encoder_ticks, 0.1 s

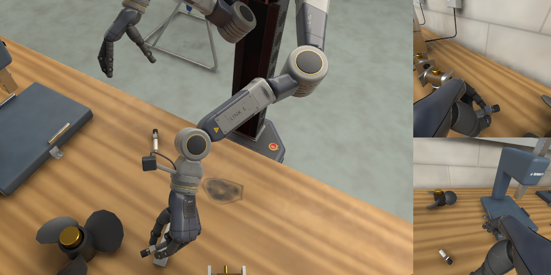R joints -65 60 63 122 -45 -90 9, 486 -117 193, 25 40 -88, 84 -55 -1, 96, tips 15 -12 123, 21 106 124, 4 106 125, -13 107 122, -28 104 102. L joints 12 72 -82 34 27 -44 119, 809 178 57, 56 -35 -76, -53 -85 0, 6, tips 16 -32 124, 16 -61 125, 7 -45 63, -10 -43 56, -22 -42 51. Torso joints 627. Camera 941 388 742, -51 -31 -80, -51 86 -1
1306,2728,2769,3432,1533,1019,2149,96,15,-12,123,21,106,124,4,106,125,-13,107,122,-28,104,102,2186,2871,1112,2439,2356,1542,3398,6,16,-32,124,16,-61,125,7,-45,63,-10,-43,56,-22,-42,51,627

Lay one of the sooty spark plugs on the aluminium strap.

1306,2728,2769,3431,1534,1019,2149,96,15,-12,123,21,106,124,4,106,125,-13,107,122,-28,104,102,2187,2870,1111,2440,2354,1541,3400,0,18,-38,122,17,-55,123,7,-45,64,-10,-43,57,-21,-42,51,627
